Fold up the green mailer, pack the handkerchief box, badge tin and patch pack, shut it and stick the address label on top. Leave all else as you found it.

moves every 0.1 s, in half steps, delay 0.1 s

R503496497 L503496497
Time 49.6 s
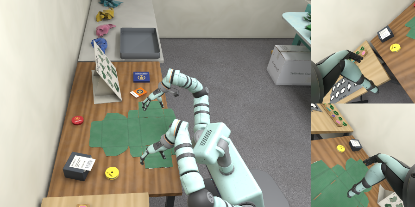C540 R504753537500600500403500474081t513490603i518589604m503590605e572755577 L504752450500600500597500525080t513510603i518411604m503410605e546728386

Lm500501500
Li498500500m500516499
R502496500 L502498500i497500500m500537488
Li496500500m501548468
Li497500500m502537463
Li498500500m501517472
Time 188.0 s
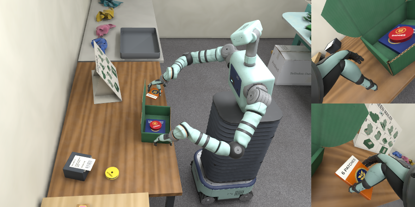C540 R509801627494599488410500543070t514497605i518580606m503581605e563770688 L520814527501598521600500495074t513504605i518417605m503417605e613786496

R518478400500488500500e473488422
R503476399500492500500
R497472400
R496466403498496500500t499510501
R494464403
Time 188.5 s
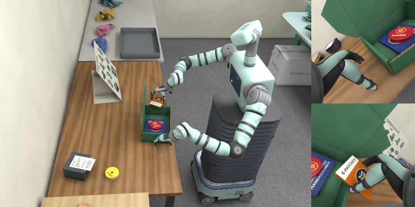C540 R511794597496599489407500536070t514497605i518580606m503581605e557765664 L520814527501598521600500495074t513504605i518417605m503417605e613786496

R494468403
R494480405
R495514419
R495544440
R498536470
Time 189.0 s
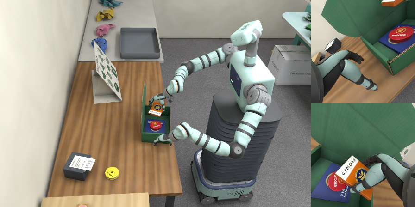C540 R509795573496599489407500536070t513497605i518580606m503581605e560760640 L520814527501598521600500495074t513504605i518417605m503417605e613786496

hold
hold
hold
hold
R502498502
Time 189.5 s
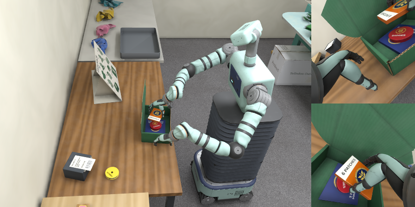C540 R509797572496599488406500535070t513497605i518580606m503581605e560760640 L520814527501598521600500495074t513504605i518417605m503417605e613786496

hold
Rt502510501
R501498504
hold
hold
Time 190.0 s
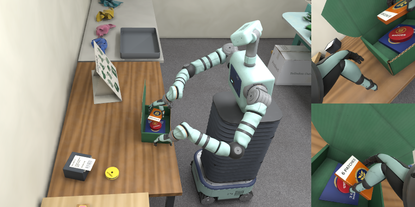C540 R509797572496599488406500535070t514497605i518580606m503581605e560761640 L520814527501598521600500495074t513504605i518417605m503417605e613786496

hold
R502528502
R502560502
R502562502
R503552503t499510501e509514494
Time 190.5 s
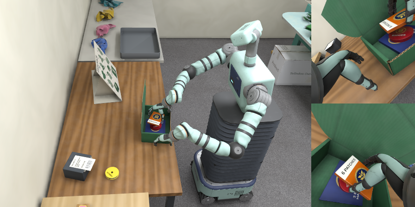C540 R509808572496599488407500535070t514497605i518580606m503581605e562765639 L520814527501598521600500495074t513504605i518417605m503417605e613786496

R503540503
R503526503t499508501i499494500
R503512503t500502500i500498500m500499500
Rt501499500i500501500m500501500
R502496502t501499500i500501500m500502500
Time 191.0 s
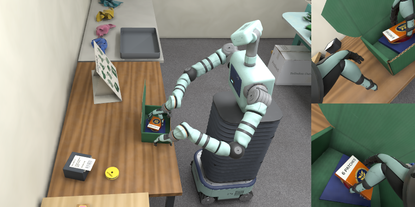C540 R509815572496599488407500535072t513496604i518580605m503581605e563767638 L520814527501598521600500495074t513504605i518417605m503417605e613786496

Rt501499500i500502500m500503500
Rt501498500i500502500m500503500
Rt500495499i500506500m500506500
Rt500495499i500506499m500506500
Rt499496499
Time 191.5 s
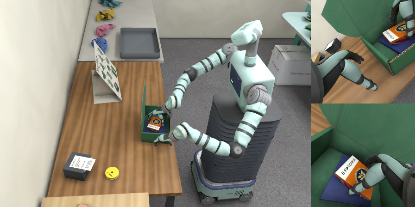C540 R509815572496599488406500535081t514492604i518587605m503588606e563767638 L520814527501598521600500495074t513504605i518417605m503417605e613786496

hold
Ri500501500
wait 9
R503496503
hold
hold
R504462507t500507502i500497501m500497500 L500446508504500507500
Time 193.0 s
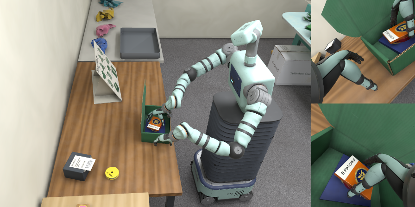C540 R509815572496599488406500535081t513489603i518589604m503589605e563767639 L520814527501598521600500495074t513504605i518417605m503417605e613786496

R507430513t500513501i500492501m500492500 L496398519509500514500t500499500i500503500m500503500
R515426530493496497500t500515501i500489501m500489500 L490390539512500518500t500496500i500505500m500505500
R520434545483494497500t500512500i500488500m500489500e477498574 L484400559515500523500m500505500
R514438554474494495500t499510500i500489500m500488500 L479410574518502525500i500504500m500505500
R506440558468492495500t499512500i500489500m500488500 L476416579517502523500t500497499i500504500m500504500
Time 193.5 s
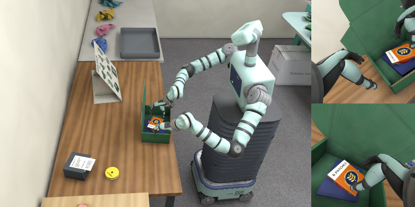C540 R512797580498597476405506532056t513506605i518574606m503576605e558765654 L516788539484593533598519496065t513500605i518422605m503423605e607782497

R500438555466490495500t500513500i500489500m500488500 L478414578517502521500e457502536
R495436554464490495500t500511500i500489500m500488500 L483410575516502519500t500497500e453496537
R493434553463492498500t500510500i500488500m500488500 L485408573515504515500t500497500i500503500m500502500e450484535
R492434551463494500500t500502499i500497499m500498499 L484406571515506511500t500498500i501500500m500501500e444472536
R492436549464496504500t501507498i500494499m500497499 L480406570514506507500i500499500m500500501
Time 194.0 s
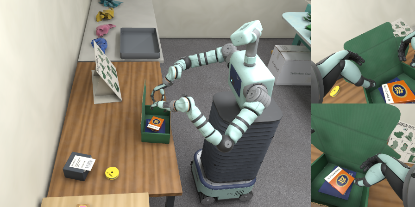C540 R511781592503585448404516521026t512521605i518559606m503559606e559767678 L510766558472585545594533497058t513497604i518426605m503426605e594778506

R488438550464498506500t500500499i500499500m500499500 L474410571511504504500i500499500m500499500
R484440550465498509500t500503500i500496500m500497500 L464412569511504502500
R481444553466498513500t500505499i500495499m500497499 L453416567510506500500
R475454556466500515500t500499501i500499500m500498500 L443422567510506498500
R470464562469500517500t500499500i499500500m500499500 L437426567507504496500
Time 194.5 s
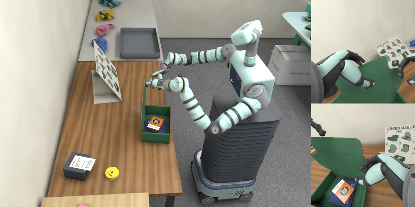C540 R506765606498564423402513514017t513525603i518554605m503557604e565771693 L499742577474579555594535495058t513496604i518425605m503425605e577761520

R464480563472500520500t500502500i500498500m500499500 L430436566506502499500
R461492555472500522500t500499500i500501500m500501500 L428450566
R462508522479500517500t500503500i500498500m500499500 L436498557
R467520491486500511500t500498501i500502501 L450540543
R482516481493502508500 L472538520
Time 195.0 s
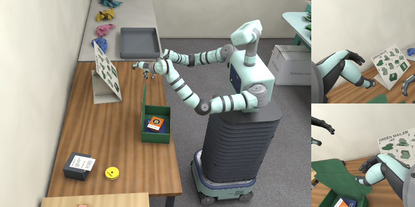C540 R494763617489542410401499511017t513525604i518554605m503556605e572780696 L480735596476578558594533495058t513496604i518425605m503425605e568747540

hold
R505498495500500500500 L503502495500498500500
R506496499
hold
hold
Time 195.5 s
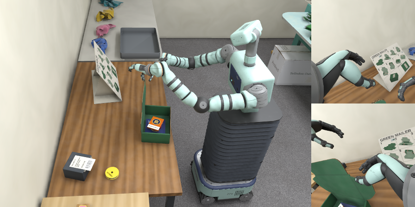C540 R493764615489541409401498512019t513523605i518555606m503555605e572781695 L478737597476578558594533496058t513496604i518425605m503425605e568748541

hold
R501496496
R501496494 L505496497
hold
L503496497
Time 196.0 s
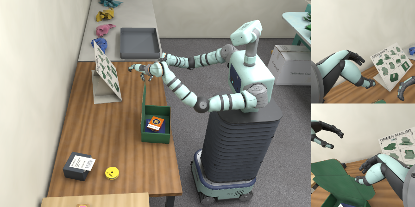C540 R493764615489541409401498512019t513523605i518555606m503555605e572781695 L478737597476578558594533496058t513496604i518425605m503425605e568748541

hold
hold
R502506479t500502500i500498500m500497501 L506520499
R500514461t500505499i500496499m500499500 L508542498
R499516455t500502500i500498500m500499500 L507550496
R497516456498500500500i500499500m500499500 L506546499
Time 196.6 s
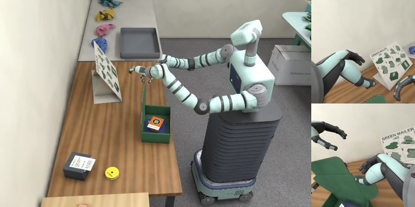C540 R492767608489541409401498512014t513526604i518552605m503554605e571783690 L479745596475578558594533496058t513496604i518425605m503425605e570754539

R499516455 L506528499
R499514459
R501506475
hold
hold
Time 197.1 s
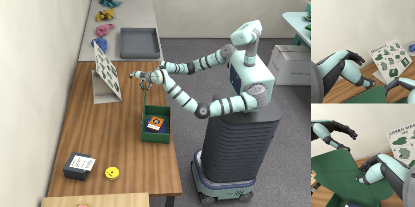C540 R491770600489540409401498512015t513526605i518553606m504553605e570785683 L479749596476578558594533496058t513496604i518425605m503425605e570757539

Rt500503500i500496500m500497500
Rt500505500i500494500m500495500
Rt500506500i500494500m500495500
Rt500505500i500493500m500495500
Rt500505500i500494500m500495500
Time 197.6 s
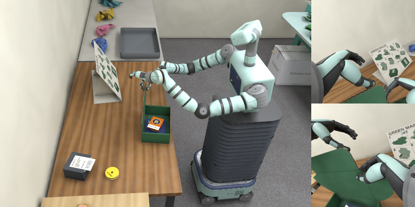C540 R491770600489540409401498512004t513531605i518547606m504548606e570785683 L479749596476578558594533496058t513496604i518425605m503425605e570757539

Ri500495499m500494500
Rt500504498i500496498m500499499
Rt501509496i499493497m500499498
R502498498t501515494i499490496m500497497
R502506500t502516494
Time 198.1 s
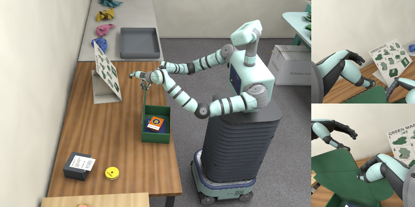C540 R491770600489540409401498512000t513533604i518543606m503545605e570785683 L479749596476578558594533496058t513496604i518425605m503425605e570757539

R502512500i499490496 L506498501
R502512500t501514494 L524500499
Ri498489495 L540502498
Rt498514494 L546508494501500496500
L543516493500502492500
